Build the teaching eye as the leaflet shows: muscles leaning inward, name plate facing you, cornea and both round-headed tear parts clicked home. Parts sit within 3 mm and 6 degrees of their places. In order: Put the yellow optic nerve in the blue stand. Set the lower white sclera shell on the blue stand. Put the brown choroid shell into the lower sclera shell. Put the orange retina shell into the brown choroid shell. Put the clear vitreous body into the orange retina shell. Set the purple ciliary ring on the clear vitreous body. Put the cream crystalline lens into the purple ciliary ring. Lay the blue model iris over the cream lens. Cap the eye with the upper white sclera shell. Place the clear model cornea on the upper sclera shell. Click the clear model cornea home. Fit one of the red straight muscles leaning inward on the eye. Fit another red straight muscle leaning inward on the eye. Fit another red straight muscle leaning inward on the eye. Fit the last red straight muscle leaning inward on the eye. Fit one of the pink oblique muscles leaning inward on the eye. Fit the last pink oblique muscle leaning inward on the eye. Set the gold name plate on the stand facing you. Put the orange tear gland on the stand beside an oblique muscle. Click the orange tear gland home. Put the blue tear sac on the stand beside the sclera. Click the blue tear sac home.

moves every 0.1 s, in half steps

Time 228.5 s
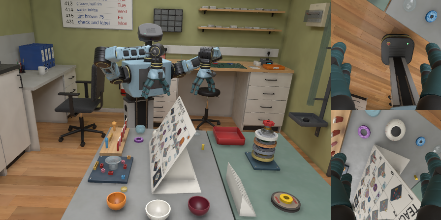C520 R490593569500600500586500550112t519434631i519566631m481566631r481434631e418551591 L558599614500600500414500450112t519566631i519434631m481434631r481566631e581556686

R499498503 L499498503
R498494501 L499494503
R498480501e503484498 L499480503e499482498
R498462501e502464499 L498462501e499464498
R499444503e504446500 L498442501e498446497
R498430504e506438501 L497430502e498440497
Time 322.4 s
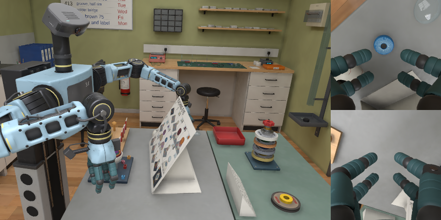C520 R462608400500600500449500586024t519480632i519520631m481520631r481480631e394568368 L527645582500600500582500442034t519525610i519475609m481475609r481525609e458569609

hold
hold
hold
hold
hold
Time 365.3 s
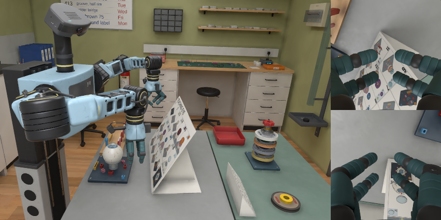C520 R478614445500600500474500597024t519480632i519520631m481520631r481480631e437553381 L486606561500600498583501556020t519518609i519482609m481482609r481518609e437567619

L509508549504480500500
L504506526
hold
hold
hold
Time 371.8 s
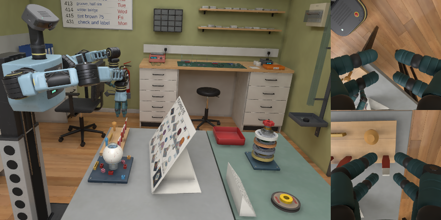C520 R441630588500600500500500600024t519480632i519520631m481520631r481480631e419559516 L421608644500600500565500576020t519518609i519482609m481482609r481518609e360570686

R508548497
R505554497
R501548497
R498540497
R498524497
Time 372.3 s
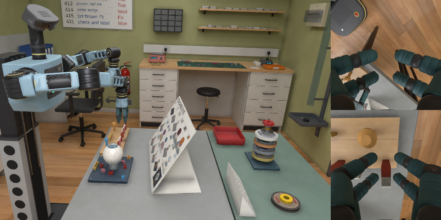C520 R442639588501600500499500600024t519480632i519520631m481520631r481480631e419564517 L421608644500600500565500576020t519518609i519482609m481482609r481518609e360570686

hold
hold
Rt500506500i500495500m500495500r500505500
hold
Ri500495500m500495500r500505500
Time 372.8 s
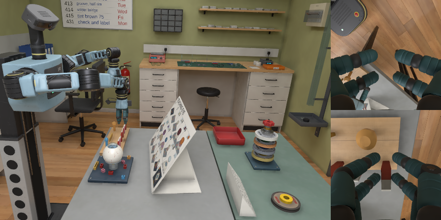C520 R442640588501600500499500600016t519484632i519517631m481517631r481483631e419565517 L421608644500600500565500576020t519518609i519482609m481482609r481518609e360570686

Rt500503499i500496499m500496499r500504499
Rt500506497i500492497m500492497r500508497
Rt500500499i500499500m500498500r500502500
Rt500499501m500498500r500502500
hold
Rt500499501m500497500r500503500
hold
Rr500504499
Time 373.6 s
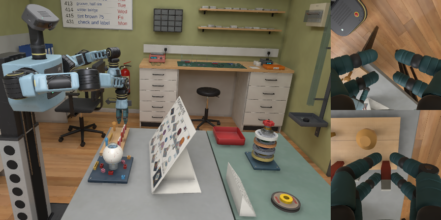C520 R442640588501600500499500600010t519487631i519513631m481515632r481485632e419565517 L421608644500600500565500576020t519518609i519482609m481482609r481518609e360570686

R499498498m500496499r500504499
R499486498
R498470497r500504499
R498450497500506500500r500505499
R497434495500512500500m500495498e498464497
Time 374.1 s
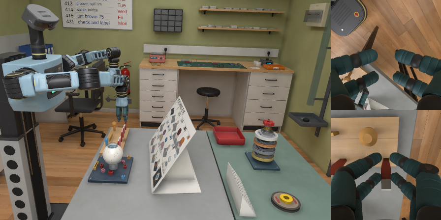C520 R443636588501600500500500600010t519487631i519513631m481515632r481485632e419564516 L421608644500600500565500576020t519518609i519482609m481482609r481518609e360570686

R499412487500524500500r500505498e497450488
R498392473500534500500e498442473
R501388445498546501500m500495498e497436446
R504400415498554501500m500494498r500505498e497438424
R506428385498562501500r500506498e496448399
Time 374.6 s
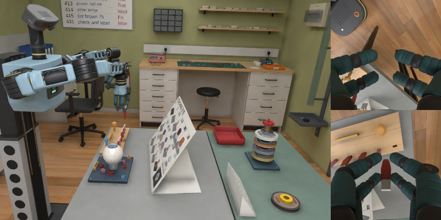C520 R443618582501600500522500598010t519487631i519513631m481515632r481485632e419553509 L421608644500600500565500576020t519518609i519482609m481482609r481518609e360570686

R508458365497568499500e492460385
R508480354497574499500e485468377
R508490349497578499500m500494497
R508494347497580499500m500493497r500506497
R507496345498580501500r500507497
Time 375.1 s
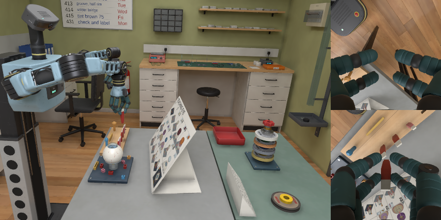C520 R445613552501600499568500573010t519487631i519513631m481514631r481485631e416546486 L421608643500600500565500576020t519518609i519482609m481482609r481518609e360570686

R507498345497580499500e457492385
R507496345496578500500e450494392
R508494347496576500500e444496398
R508498347497572499500e440504403
R507514352497568499500m500493498r500508498e441514409
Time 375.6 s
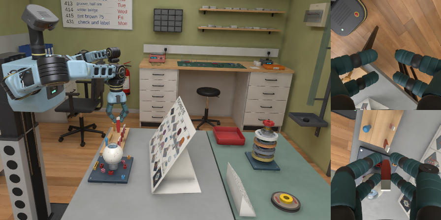C520 R448612523501600497595500531010t519487631i519513631m481514631r481485631e406545464 L421608644500600500565500576020t519518609i519482609m481482609r481518609e360570686

R506536362497562499500e447522422
R504566396497552499500r500508497
R502588431497542499500m500492497r500508497
R500588462
R497572480497514499500m500491497
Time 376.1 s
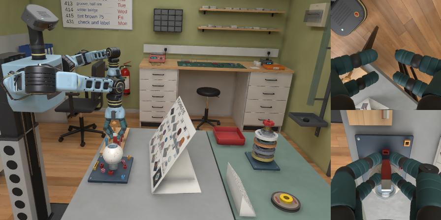C520 R449623507500600496600500503010t519487631i519513631m481515631r481486631e400551453 L421607643500600500565500576020t519518609i519482609m481482609r481518609e360570686

R496546490
Rr500508497
hold
hold
Rm500490497
hold
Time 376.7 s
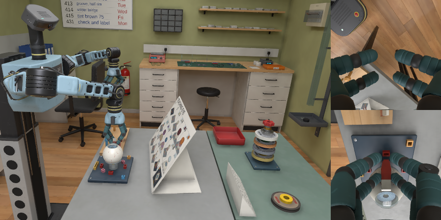C520 R449629506500600495600500500010t519487631i519513631m481515631r481486631e400553453 L421608643500600500565500576020t519518609i519482609m481482609r481518609e360570686

hold
Rr500509497
Rm500490496
R498498501
hold
hold
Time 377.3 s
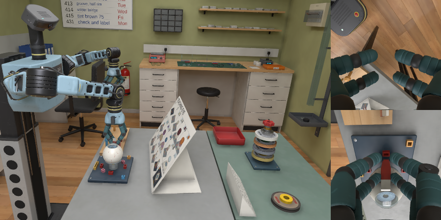C520 R449629506500600495600500500010t519487631i519513631m481514631r481486631e401553453 L421608643500600500565500576020t519518609i519482609m481482609r481518609e360570686

Rm500490496r500510496
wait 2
R498508501502502499500
R498518504
R498530504
R498536501r500511496
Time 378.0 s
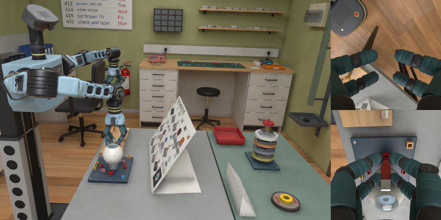C520 R449631507500600496600500499010t519487631i519513631m481514631r481486631e401554453 L421608643500600500565500576020t519518609i519482609m481482609r481518609e360570686

R497532499500500500500
R499522498
R497512499m500489496
R497508499e503494505
R497510499e502496503
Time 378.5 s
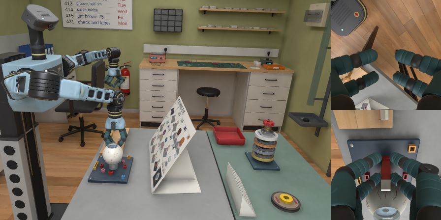C520 R449636507500600496600500499010t519487631i519513631m481514631r481486631e402555454 L421608643500600500565500576020t519518609i519482609m481482609r481518609e360570686

R499514498r500511495
Rr500512495
R499508498
hold
Rm500489495
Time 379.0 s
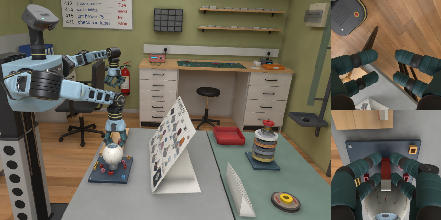C520 R449638507500600496600500499010t519487631i519513631m481514631r481486631e403555454 L421608643500600500565500576020t519518609i519482609m481482609r481518609e360570686

hold
hold
Rt500494500i500506500m500495496r500505496
Rm500496496r500504496
Rm500497497r500503497
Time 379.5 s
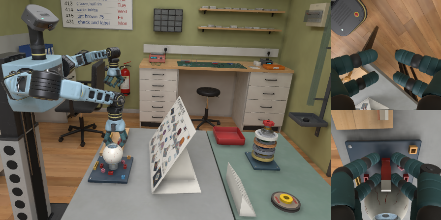C520 R449638507500600496600500499018t519482631i519517631m481515630r481485630e403555454 L421608643500600500565500576020t519518609i519482609m481482609r481518609e360570686

Rm500498498r500503498
Rm500498499r500502499
Rm500499500r500501500
Rm500499500r500501500
Rm500500501r500499500
Rm500501500r500499500
Rm500501501r500498501
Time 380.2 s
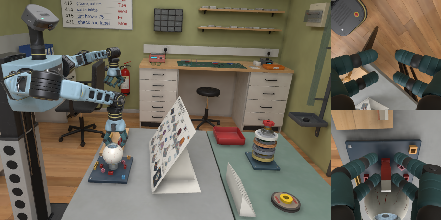C520 R449638507500600496600500499022t519481631i519519631m481516630r481484629e403555454 L421608643500600500565500576020t519518609i519482609m481482609r481518609e360570686

Rm500502501r500497501
Rm500503501
Rr500498501
R498492504
R497480514
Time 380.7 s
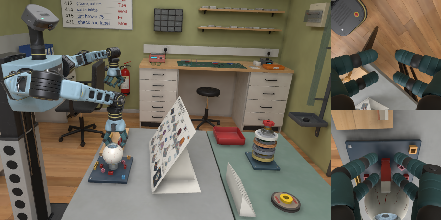C520 R449638507500600496600500499022t519481631i519519631m481519631r481481631e403555454 L421608643500600500565500576020t519518609i519482609m481482609r481518609e360570686

R497456521500496500500t500499500i500501500m500501500r500499500
R497432525500492500500
R494422544500472500500
R491430576501444502500
R486450606499416503500e541478562
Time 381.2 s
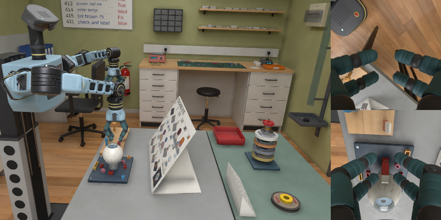C520 R448627514501600496599500511024t519480631i519520631m481520631r481480631e403551457 L421607643500600500565500576020t519518609i519482609m481482609r481518609e360570686

R484472623500396504500e550486577
R482488627502386503500e551494582
R483498624503380505500e547502584
R482504622505380504500
R483508624505378504500
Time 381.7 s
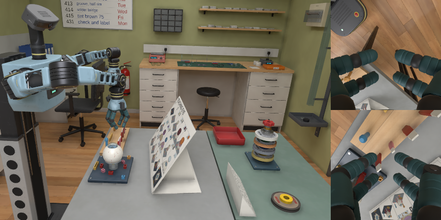C520 R446623537501600497566502575024t519480631i519520631m481520631r481480631e413550472 L421608644500600500565500576020t519518609i519482609m481482609r481518609e360570686

R482512622507386503500
R484516618507398503500
R485520601506418501500e526524583
R486524577504440500500
R490522549503462501500
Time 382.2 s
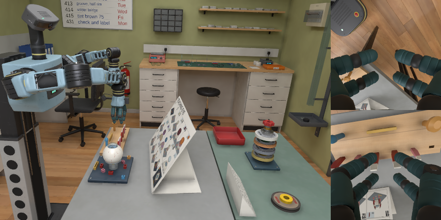C520 R443626558499600499512501599024t519480631i519520631m481520631r481480631e419555489 L421608644500600500565500576020t519518609i519482609m481482609r481518609e360570686

R494516525
hold
R498502501502498499500
hold
hold
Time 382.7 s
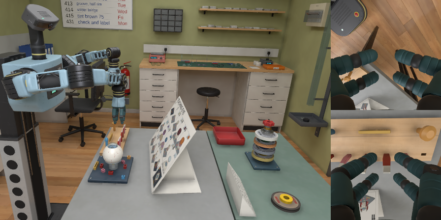C520 R443629563500600500499500600024t519480631i519520631m481520631r481480631e420556492 L421608643500600500565500576020t519518609i519482609m481482609r481518609e360570686

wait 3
R498500497
hold
hold
R497516499
R498534501
R498550501
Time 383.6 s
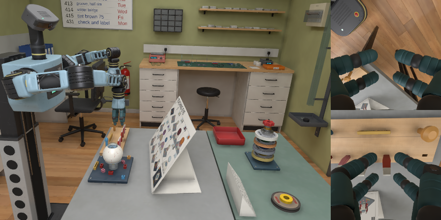C520 R443632563499600500499500600024t519480631i519520631m481520631r481480631e420557492 L421608644500600500565500576020t519518609i519482609m481482609r481518609e360570686

R497554499
R497550499
R498540497
hold
R497512499
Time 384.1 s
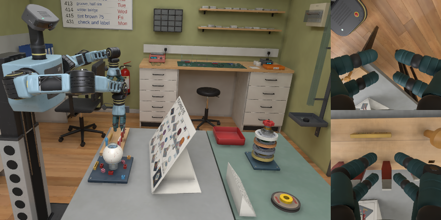C520 R443640563499600500500500600024t519480631i519520631m481520631r481480631e421562493 L421608644500600500565500576020t519518609i519482609m481482609r481518609e360570686

hold
Rt500506500i500495500m500496500r500504500
hold
Rt500505500i500495500m500496500r500504500
R498498497i500499500m500499500r500501500
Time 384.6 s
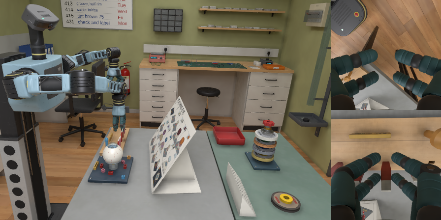C520 R443640563500600500499500600014t519486631i519515631m481516631r481484631e421562493 L421608644500600500565500576020t519518609i519482609m481482609r481518609e360570686

Rt500505498i500494498m500494498r500506498
Rt500508497i500489496m500490496r500511496
Ri500489496m500489496r500511496
hold
Rt500494502i500506503m500499501r500501501
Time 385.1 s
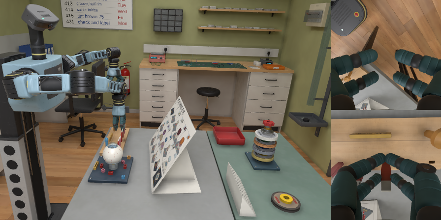C520 R443640563500600500499500600000t519492629i519506628m481514630r481486630e421562493 L421608644500600500565500576020t519518609i519482609m481482609r481518609e360570686

hold
Rm500498501
hold
Rm500497500r500503500
R499498498m500497500
R499486498m500496499
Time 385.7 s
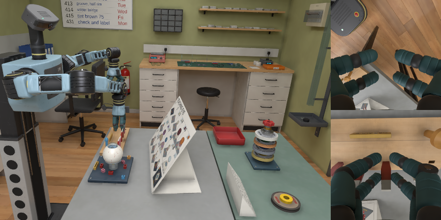C520 R443640563500600500499500600010t519486631i519513631m481515632r481485632e421562493 L421608644500600500565500576020t519518609i519482609m481482609r481518609e360570686

R499472498r500503499e497480499
R497452499500510500500r500504499
R498432497500524500500r500504498
R499408494500546500500m500495498
R503386486500568500500r500505498
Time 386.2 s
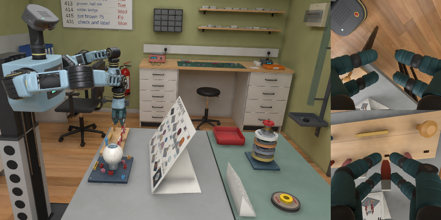C520 R443629562500600500514500599010t519486631i519513631m481515632r481485632e420557492 L421608644500600500565500576020t519518609i519482609m481482609r481518609e360570686

R512376469500590500500e480436472
R519380448498608501500m500495498e474434462
R530410420498618501500e472448447
R539444400498624501500r500506498e473466437
R542476386499626503500m500495498e473482430
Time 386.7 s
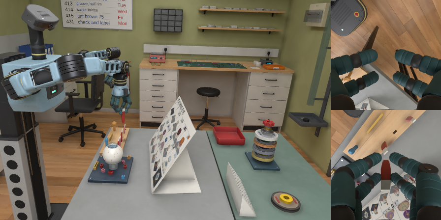C520 R447611553500600500570500571010t519486631i519513631m481514632r481485632e415546483 L421608644500600500565500576020t519518609i519482609m481482609r481518609e360570686

R542492382498626501500e474490431
R539500381498626501500r500507497e472492435
R536502383497626502500e469492439
R531500384498626501500m500494497
R530498382497626502500
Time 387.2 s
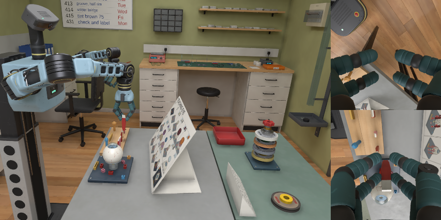C520 R455611530498600500600502495010t519486631i519513631m481515631r481486631e410544470 L421608643500600500565500576020t519518609i519482609m481482609r481518609e360570686

R530498378496626500500m500493497
R531498375496626500500r500507498e468500452
R533500371496626500500m500493498e468500456
R534504368496626500500e470502460
R535522370496622500500m500492498
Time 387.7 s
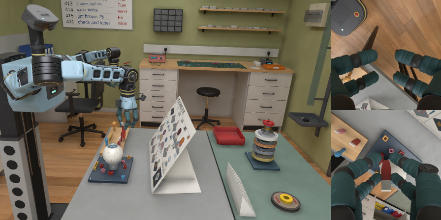C520 R463611504497600500556502417010t519486631i519513631m481515631r481486631e403544460 L421607643500600500565500576020t519518609i519482609m481482609r481518609e360570686

R532546377496614500500e488534465
R522574406496598500500e499544475
R511594439496580500500r500508497
R503590470497554499500m500492497
R497572488
